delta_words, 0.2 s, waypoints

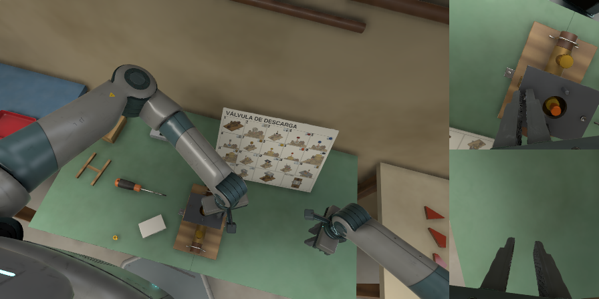R 378 889 133, 0 100 0, 48 0 88, 31. L 76 898 206, 0 100 -1, -96 0 -28, 7. Base. Camera 1037, 9 89 45, 100 -10 0

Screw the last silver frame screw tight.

R right 0 tipaway 0 L right 0 cw 6 close 7 B500500500
